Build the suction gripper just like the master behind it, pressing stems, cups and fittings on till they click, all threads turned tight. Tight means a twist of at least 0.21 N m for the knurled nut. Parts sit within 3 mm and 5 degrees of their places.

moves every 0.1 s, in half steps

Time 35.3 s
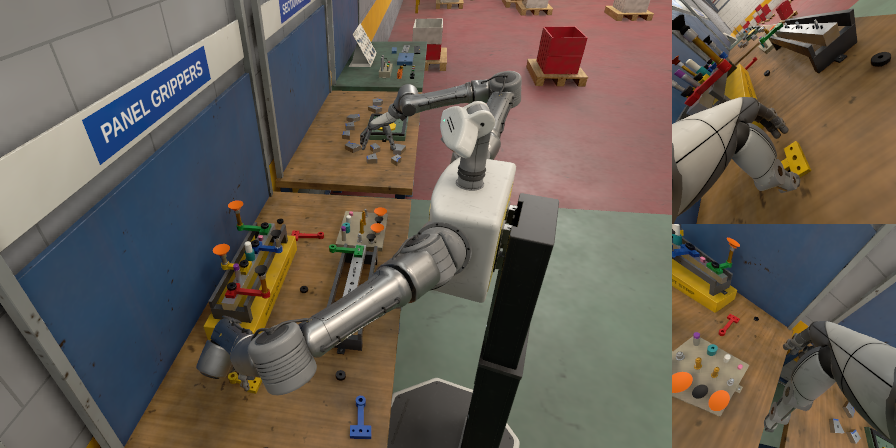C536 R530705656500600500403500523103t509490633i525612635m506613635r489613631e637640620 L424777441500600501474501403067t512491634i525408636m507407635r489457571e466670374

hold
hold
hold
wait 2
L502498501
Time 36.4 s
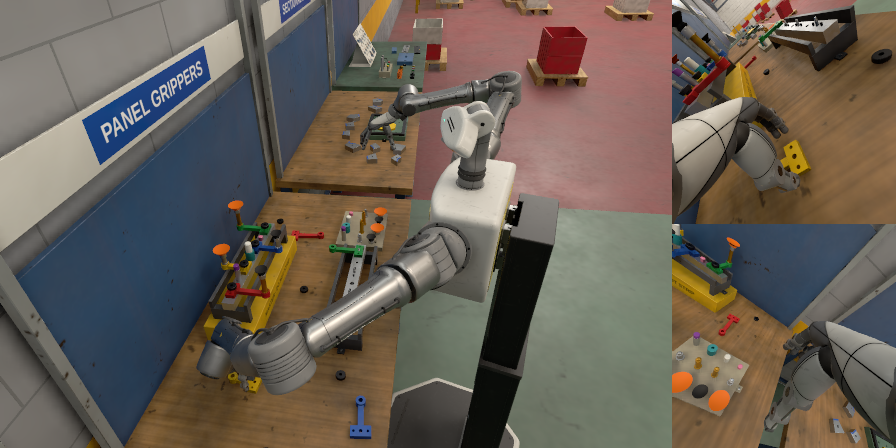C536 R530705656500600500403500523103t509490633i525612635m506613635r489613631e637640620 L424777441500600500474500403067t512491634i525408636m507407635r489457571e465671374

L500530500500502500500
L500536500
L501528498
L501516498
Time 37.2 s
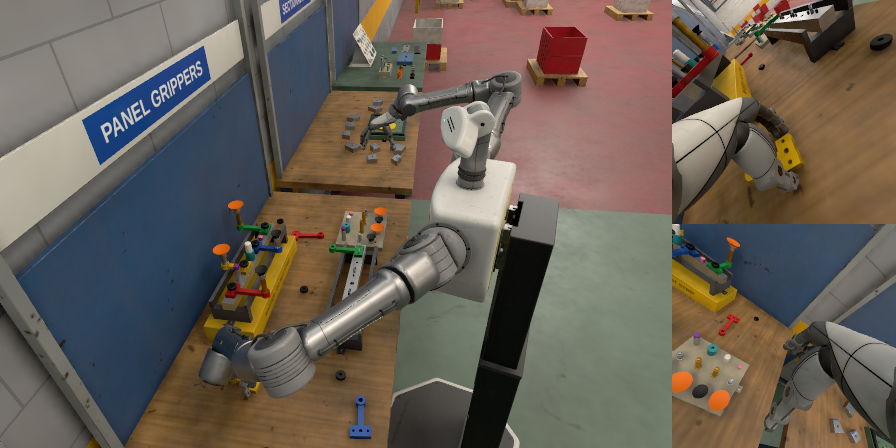C536 R530705656500600500403500523103t509490633i525612635m506613635r489613631e637640620 L424784441500600500473500404067t512491634i525408636m507408635r489457571e464677376

hold
Lt501496500i500504500m500505500
Lt501496500i500505500m500505500
Lt501496500m500505500
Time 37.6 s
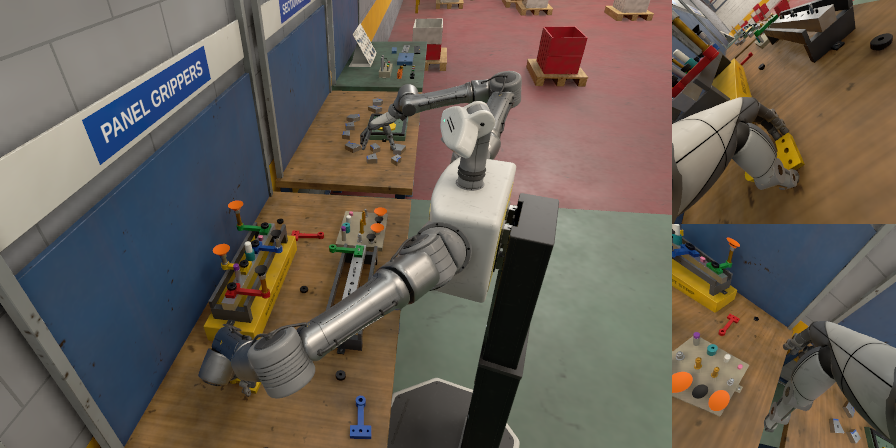C536 R530705656500600500403500523103t509490633i525612635m506613635r489613631e637640620 L424784441500600500473500404056t513486634i525413636m507414635r489457571e464677376

Lt501496500i500505500m500505500
Lt500501500i500505500m500499500
Lt500495499i500503499m500503499
Lt501480497i500508499m499509498r500500497
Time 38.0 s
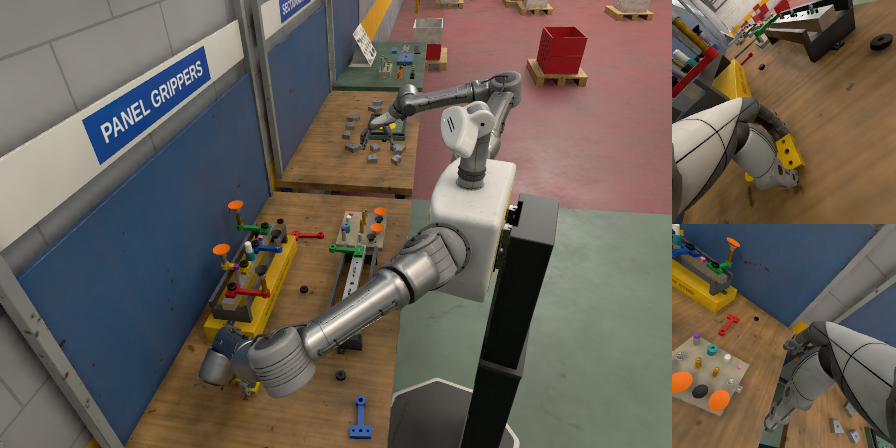C536 R530705656500600500403500523103t509490633i525612635m506613635r489613631e637640620 L424784441500600500473500404054t513486634i525417636m507416635r489457571e464677376

Lt503466493i499514498m499515496
Lt503463491i499517497m499517495r500500497
Lt503463490i498519496m499519495r500500497
Lt503464490r500500497
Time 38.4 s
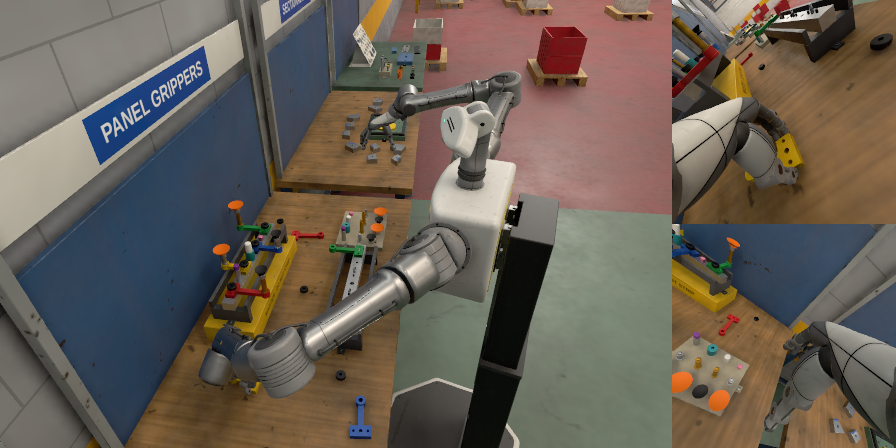C536 R530705656500600500403500523103t509490633i525612635m506613635r489613631e637640620 L424784441500600500473500404050t513483634i526417636m507417635r489457567e464677376

Lt503464490r500500497
Lt503464490r500500497
Lt503464490r500499497
L503496499t503464490r500499497
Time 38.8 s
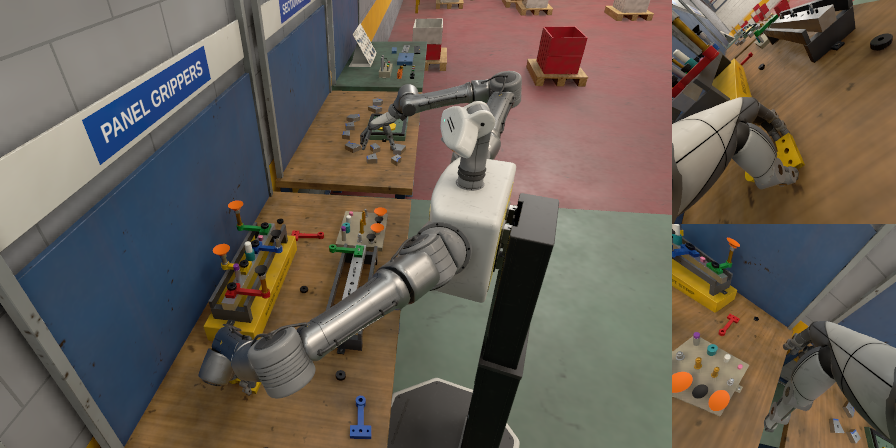C536 R530705656500600500403500523103t509490633i525612635m506613635r489613631e637640620 L424784441500600500473500404050t513483634i525417635m506417635r489456563e464677376

L503478502t503464490
L508456507t503464490m500519494r500499498e499466497
L520438525500504500500t503464490
L536428546500508500500t503464490r500499499
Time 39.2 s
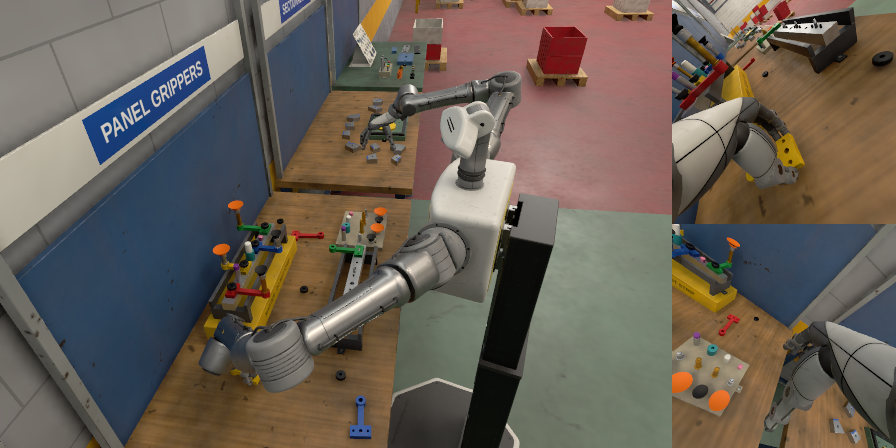C536 R530705656500600500403500523103t509490633i525612635m507613635r489613631e637640620 L426775445500600500472500404050t513483634i525417635m507417635r489455561e465671375

L548430565500512500500t503464490r500498499
L557436577500516500500t503464490
L564446585500518500500t503464490e483472525
L566452589500520500500t502464490e474480538
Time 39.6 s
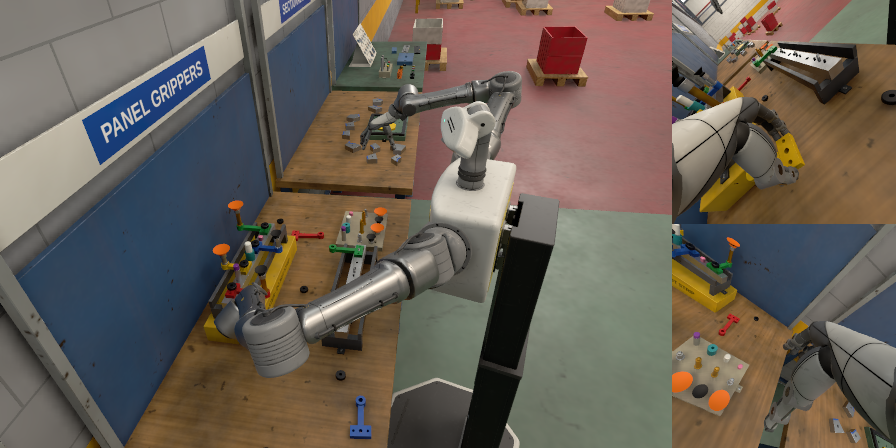C536 R530705656500600500403500523103t509490633i525612635m506613635r489613631e637640620 L438762462499600500461500408050t513483634i525417635m507417635r489453560e463663378

L568458590501520498500t502464490e470488545
Re496500502 L566462589501518498500t502464490e470490547
L567468587501516498500t502464490e469494554
L567470585500516500500t502464490e469496558
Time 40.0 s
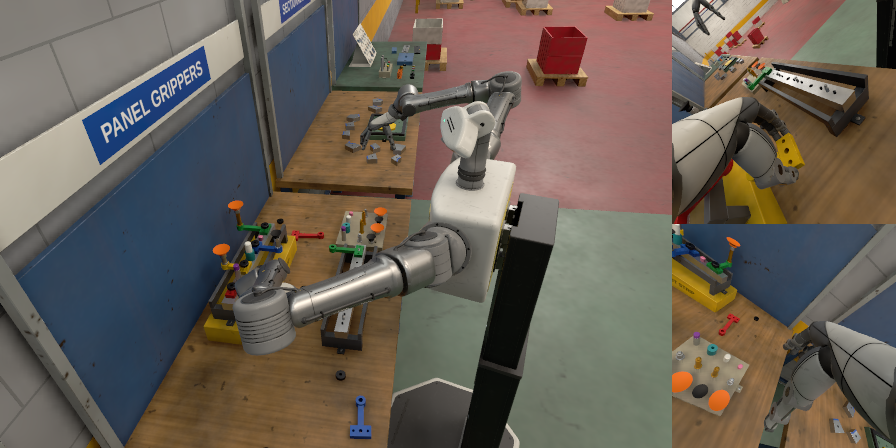C536 R530705656500600500403500523103t509490633i525612635m507613635r489613631e637640620 L452755481500600499449500414050t513483634i525417635m507417635r489453560e457660387

L560474576502512501500t502464490e471496557
L551480564t502464490e477498547
L539486548503502499500t502464490e482498538
L529490533t502464490
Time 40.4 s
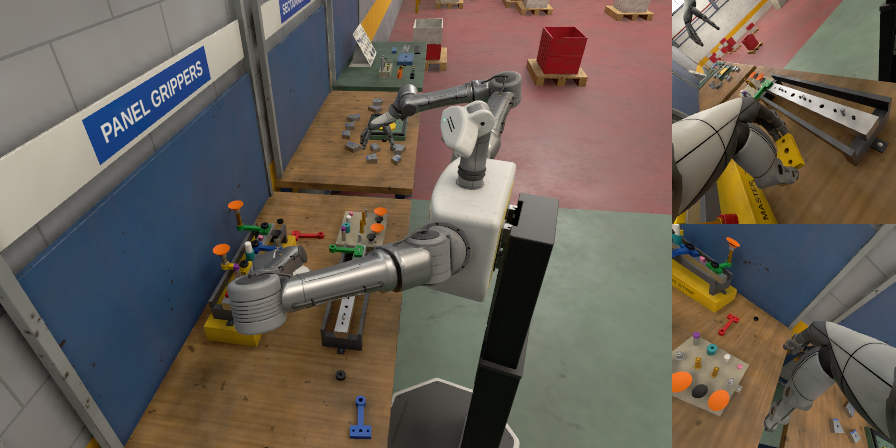C536 R530705656500600500403500523103t509490633i525612635m507613635r489613631e637640620 L461752493500600499446500416050t513483634i525417635m507417635r489453560e452659397

L514494515t502464490
Lt502464490
L501498498t502464490
Lt502464490
Lt502464490 B500499501
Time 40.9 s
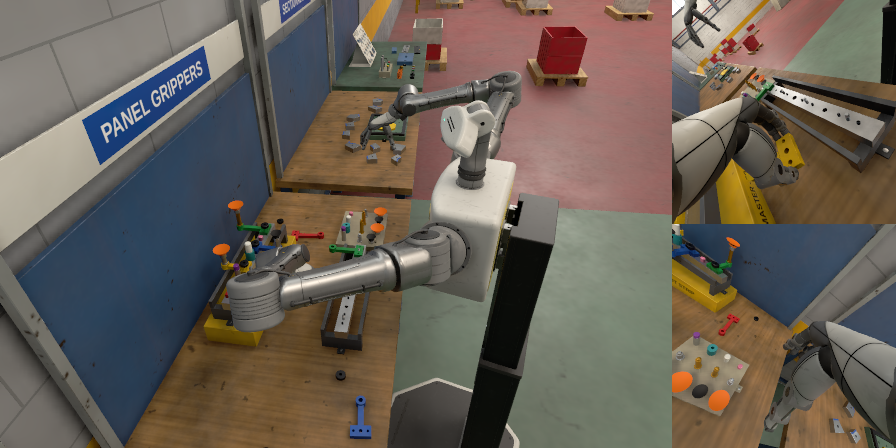C536 R530705656500600500403500523103t509490633i525612635m507613635r489613631e637640620 L462751495500600500446500416050t513483634i525417635m507417635r489453560e452659399

Lt502464490 B499494507
Lt502464490 B497483520
Lt502464490 B495470535
Lt502464490 B493458549
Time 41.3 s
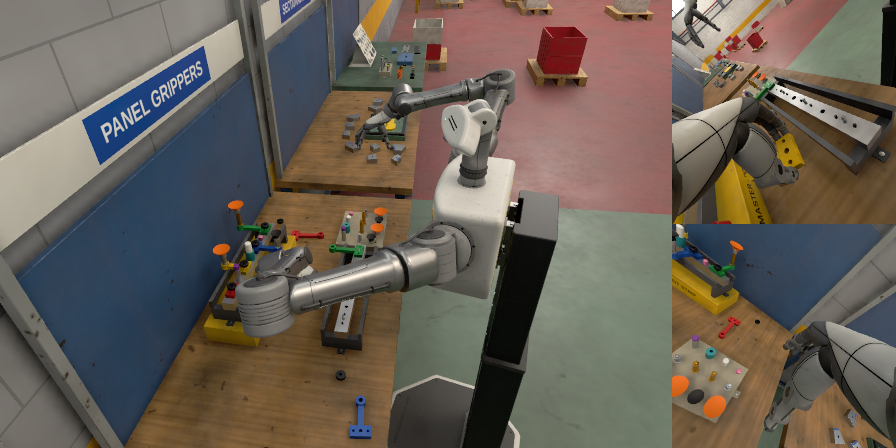C536 R524704657500600500402500518103t509490633i525612635m507613635r489613631e633640628 L465752493501600501450501413050t513483634i525417635m507417635r489453560e460659397

Lt502464490 B492449559
Lt502464490 B491442566
Lt502464490 B491438571
Lt502464490 B492437573
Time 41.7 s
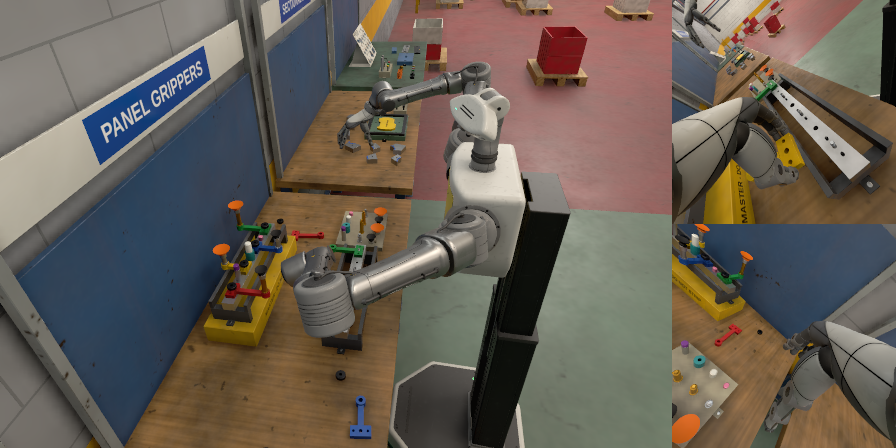C536 R505705664500600500400500500103t509490633i525612635m506613635r489613631e617640654 L477751491500600500467500406050t513483634i525417635m507417635r489453560e489659395

Lt502464490 B492440570
Lt502464490 B492445564
Lt502464490 B493453555
Lt502464490 B494463544
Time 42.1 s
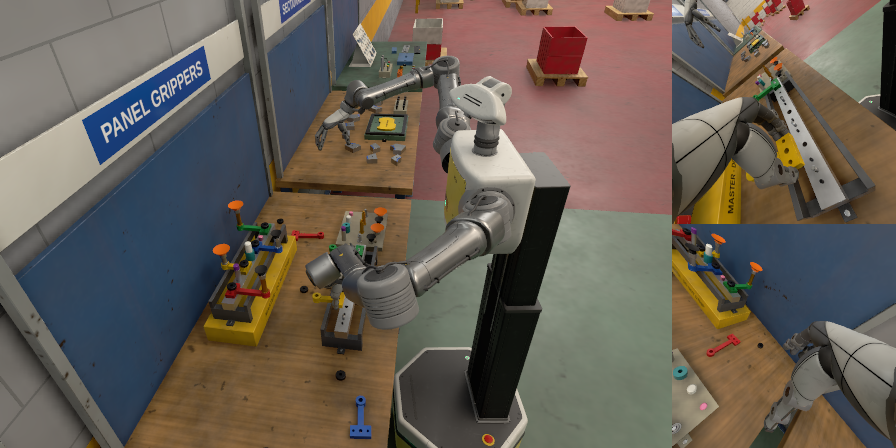C536 R483705666500600500402500481103t509490633i525612635m507613635r489613631e595640677 L488751491500600500485500401050t513483634i525417635m507417635r489453560e519659399

Lt502464490 B496475530
Lt502464490 B498487515
Lt502464490
Lt502464490
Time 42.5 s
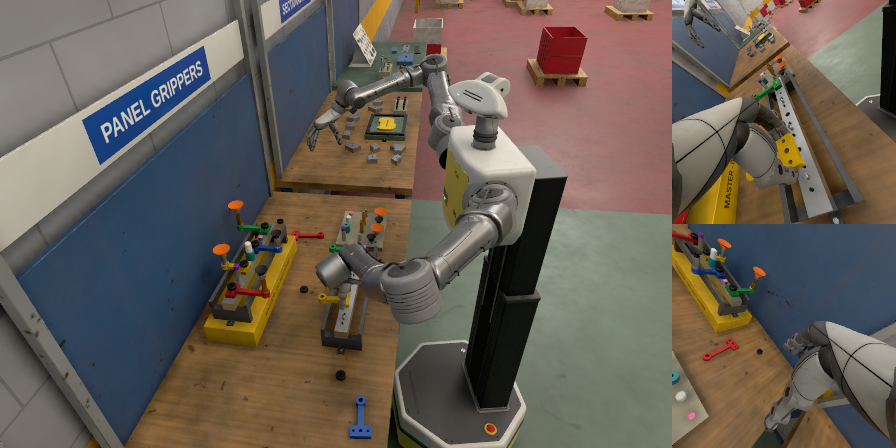C536 R477705665500600500403500475103t509490633i525612635m506613635r489613631e587640683 L492751491500600500491500400050t513483634i525417635m507417635r489453560e528659401

Lt502464490
Lt502464490
Lt502464490
Lt501464490
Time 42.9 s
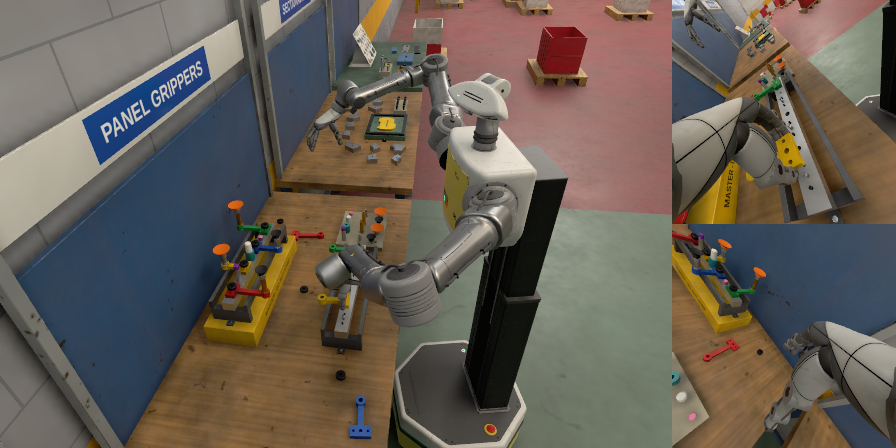C536 R477705665500600500403500475103t509490633i525612635m506613635r489613631e588640683 L492751491500600500491500400050t513483634i525417635m507417635r489453560e527659401

Lt501464490
Lt501464490
Lt501464490
Lt501464490
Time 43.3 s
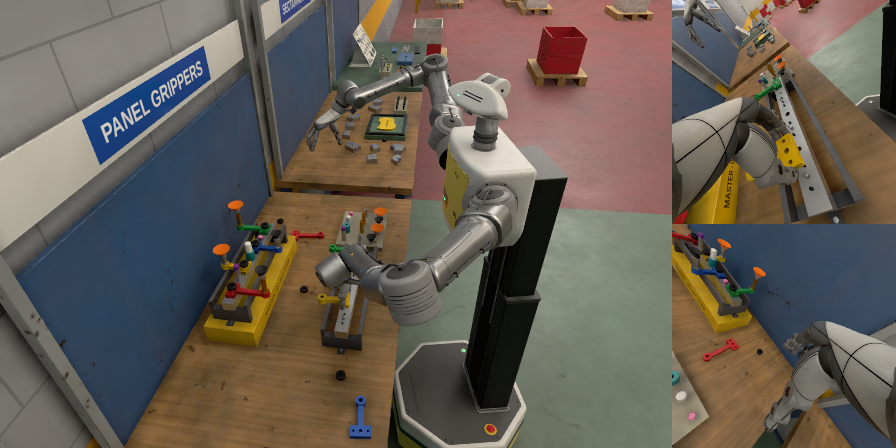C536 R477705665500600500403500475103t509490633i525612635m506613635r489613631e588640683 L492751491500600500491500400050t513483634i525417635m507417635r489453560e527659401

L504498505t501464490
L507496520500502500500t501464490
L510494538500504500500t501464490
L513496558500508500500t501464490
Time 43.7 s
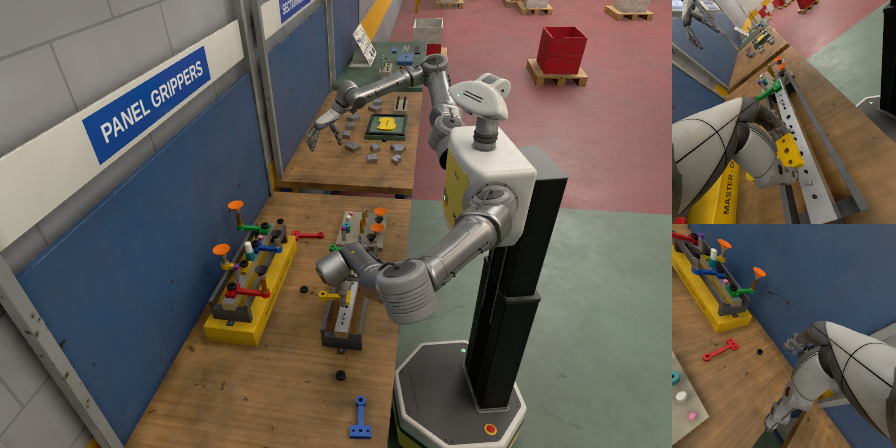C536 R477705665500600500403500475103t509490633i525612635m507613635r489613631e588640683 L492751495500600500490500401050t513483634i525417635m507417635r489453560e525659403

L516500569502512501500t501464490
L515506566501512503500t501464490e455512546
L515510555501510503500t501464490
L510518536t501464490
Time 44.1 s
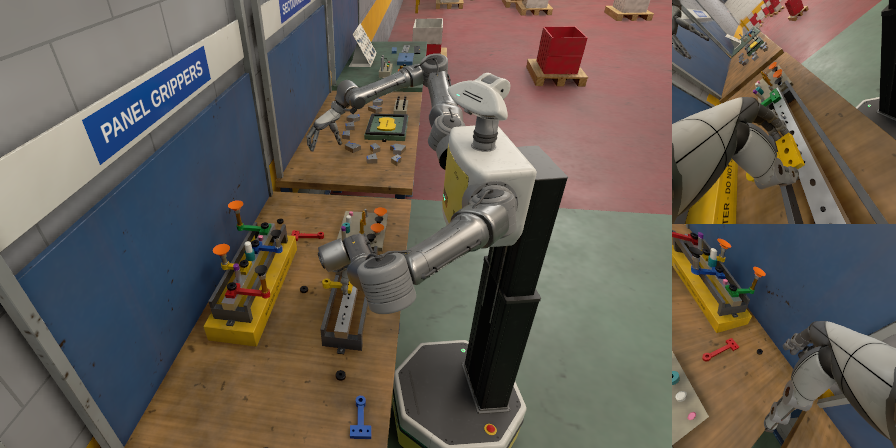C536 R477705665500600500403500475103t509490633i525612635m506613635r489613631e588640683 L495752509500600500482500402050t513483634i525417635m507417635r489453560e516661412

L508522518t501464490
Lt501464490
L503502499t501464490
Lt501464490
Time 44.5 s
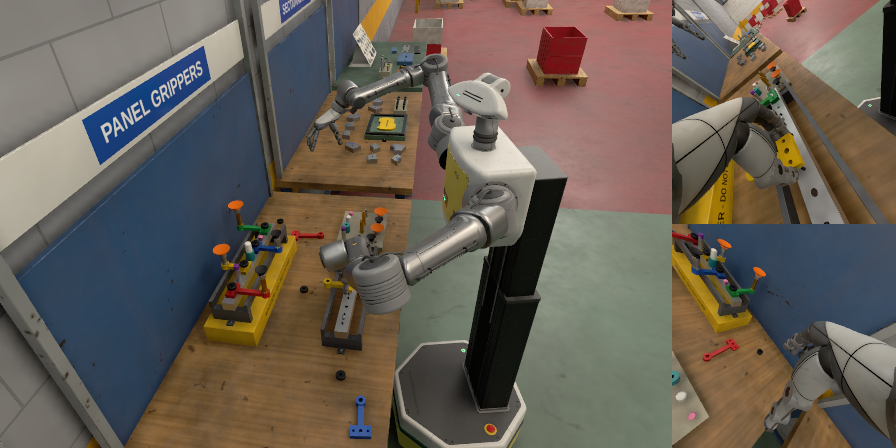C536 R477705665500600500403500475103t509490633i525612635m507613635r489613631e588640683 L495755511500600500481500402050t513483634i525417635m507417635r489453560e514664414

Lt501464490
Lt501464490
Lt501464490
Lt501464490
Lt501464490
Lt501464490
Lt501464490
L504502498501500503500t501464490
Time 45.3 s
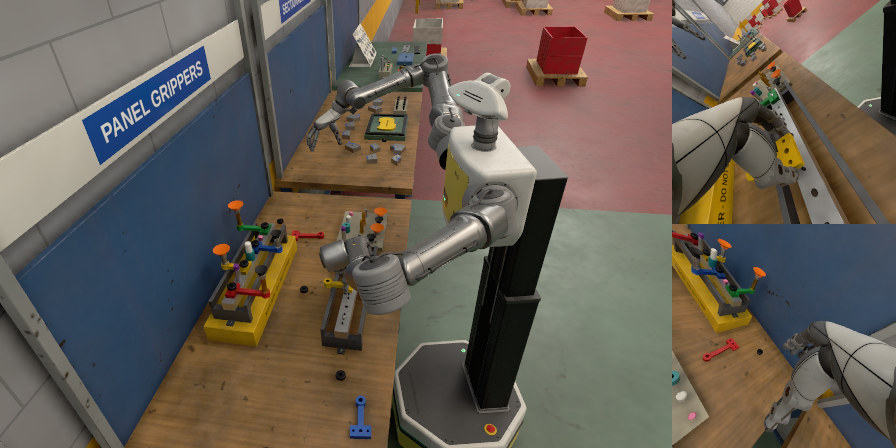C536 R477705665500600500403500475103t509490633i525612635m507613635r489613631e588640683 L495755511500600500481500402050t513483634i525417635m507417635r489453560e514664414

L505506496501500505500t501464490
L505510496t501464490
L502510497t501464490
L501510498t501464490
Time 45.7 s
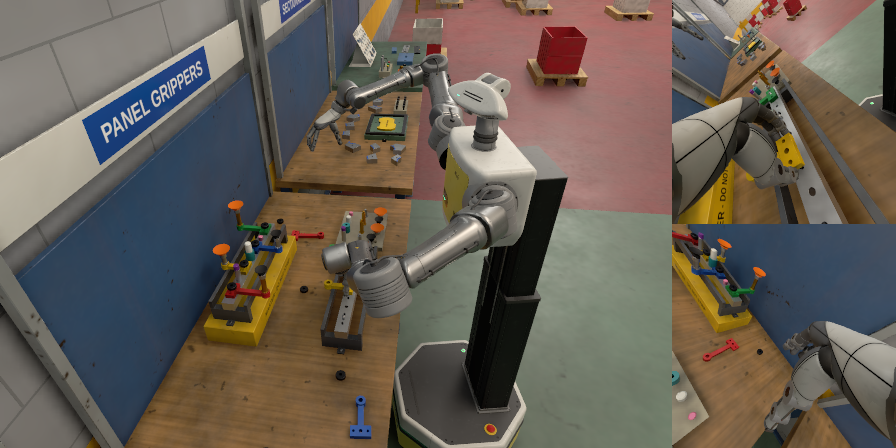C536 R477705665500600500403500475103t509490633i525612635m506613635r489613631e588640683 L495758511497600501481500402050t513483634i525417635m507417635r489453560e515666413

L503510499t501464490
L503510499t501464490
L503510499t501464490
L504510498t501464490
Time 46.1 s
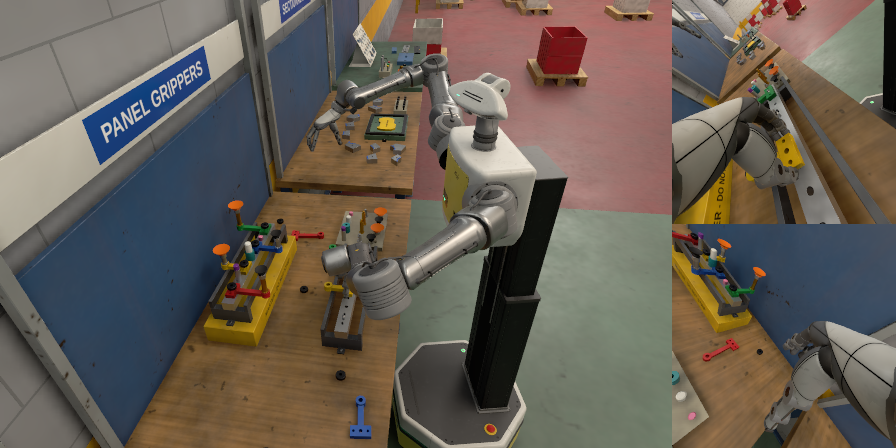C536 R477705665500600500403500475103t509490633i525612635m506613635r489613631e588640683 L495760511497600501481500402050t513483634i525417635m507417635r489453560e514668413

L504510498t501464490
L503510499t500464490
L503510499t500464490
L501498498t501463490
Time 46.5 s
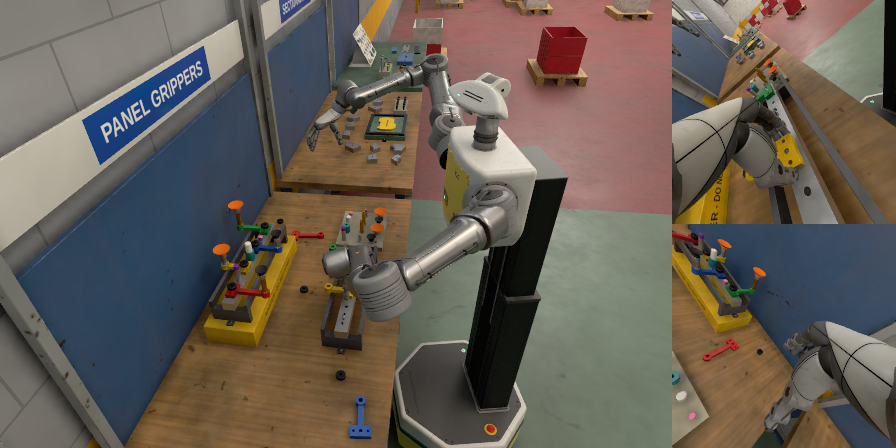C536 R477705665500600500403500475103t509490633i525612635m506613635r489613631e588640683 L496762511497600501481500402050t513483634i525417635m507417635r489453560e514670414

Lt501463490
Lt500463490
Lt500463490
Lt500463490
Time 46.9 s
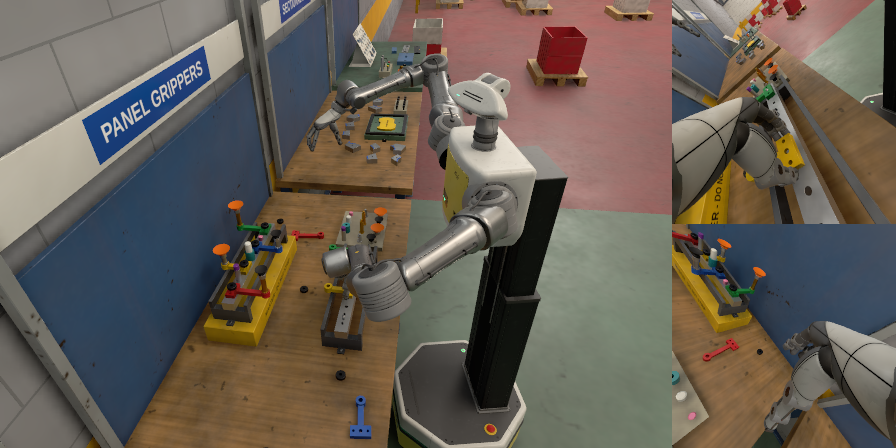C536 R477705665500600500403500475103t509490633i525612635m507613635r489613631e588640683 L495761511497600501481500402050t513483634i525417635m507417635r489453560e514669413

Lt500463490
Lt500463490
L503498499500498500500t500463490
L503500499t500463490
L503504499t500463490
